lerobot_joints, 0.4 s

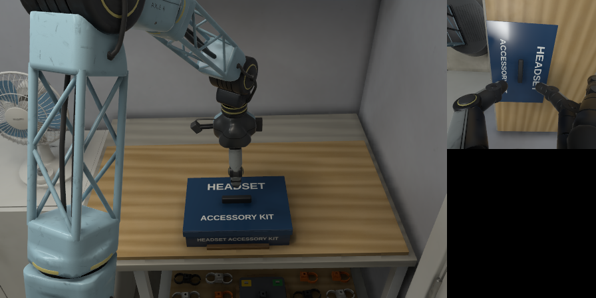R joints 25 21 -14 115 8 44 -31, 519 -344 204, 2 -1 -100, 98 -22 2, 56, tips 0 -40 176, 30 124 157, 0 39 178, -30 124 157. Torso joints 535. Base. Camera -302 -151 943, 77 -15 -63, -22 -98 -3
{"j1.pos": 24.9, "j2.pos": 20.8, "j3.pos": -14.4, "j4.pos": 115.1, "j5.pos": 7.9, "j6.pos": 43.8, "j7.pos": -31.4, "grip.pos": 37, "thumb_x.pos": 0.0, "thumb_y.pos": -40.4, "thumb_z.pos": 176.2, "index_x.pos": 30.3, "index_y.pos": 124.4, "index_z.pos": 157.0, "middle_x.pos": 0.0, "middle_y.pos": 39.1, "middle_z.pos": 178.1, "ring_x.pos": -30.3, "ring_y.pos": 124.4, "ring_z.pos": 156.9, "t1.pos": 534.9, "forward.pos": 0.0, "left.pos": 0.0, "turn_left.pos": 0.0}

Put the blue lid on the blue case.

{"j1.pos": 24.8, "j2.pos": 20.1, "j3.pos": -14.6, "j4.pos": 114.4, "j5.pos": 7.4, "j6.pos": 45.5, "j7.pos": -31.0, "grip.pos": 39, "thumb_x.pos": 0.0, "thumb_y.pos": -42.0, "thumb_z.pos": 176.2, "index_x.pos": 30.3, "index_y.pos": 124.5, "index_z.pos": 156.9, "middle_x.pos": 0.0, "middle_y.pos": 40.2, "middle_z.pos": 178.0, "ring_x.pos": -30.3, "ring_y.pos": 124.5, "ring_z.pos": 156.9, "t1.pos": 534.8, "forward.pos": 0.1, "left.pos": 0.0, "turn_left.pos": 0.0}
